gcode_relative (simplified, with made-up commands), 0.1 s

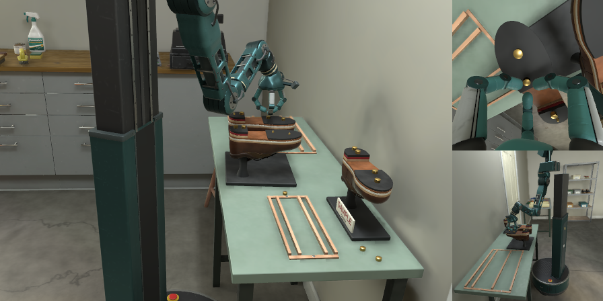R 198 446 191, 0 0 -100, -66 -76 0, 20, tips 0 -18 137, 16 9 136, -16 9 137. Base. Camera 513 -1015 657, -28 88 -39, 95 32 3

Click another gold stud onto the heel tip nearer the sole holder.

G91 G1 X8.4 Y-16.9 Z8.1 A0.1 B0.0 C-2.1 S20.3
